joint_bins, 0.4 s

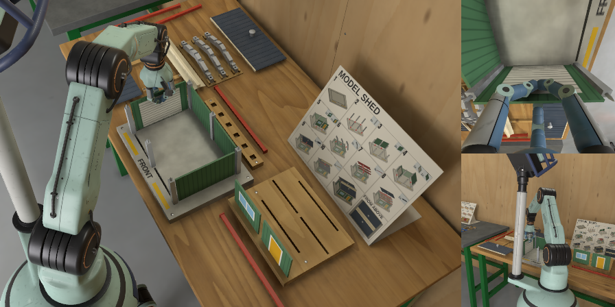R joints -48 34 86 -4 53 -100, 369 424 113, 0 5 -100, -86 50 2, 1, tips 0 -8 145, 6 1 146, -10 5 146. Torso joints 285. Base. Camera 60 -569 1218, 29 51 -81, 87 -49 0

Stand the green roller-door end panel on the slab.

128 130 129 128 124 128 23 128 128 128 128 128 128 128 128 128 128 128 128 128
